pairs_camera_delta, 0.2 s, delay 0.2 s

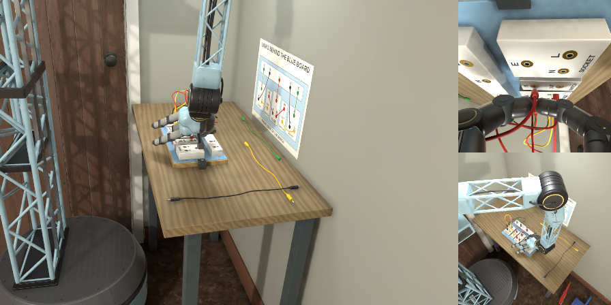R -129 -63 1330, -21 31 93, -97 3 -23, 1, tips 0 -14 158, 30 121 160, 0 11 161, -30 121 160. Camera 616, 8 -89 -44

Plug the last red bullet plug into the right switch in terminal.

position x=+0 y=+6 z=+0 grip=-1 thumb thumb_x=+0 thumb_y=+7 thumb_z=-1 index index_x=+0 index_y=+3 index_z=-3 middle middle_x=+0 middle_y=-8 middle_z=-1 ring ring_x=+0 ring_y=+4 ring_z=-3
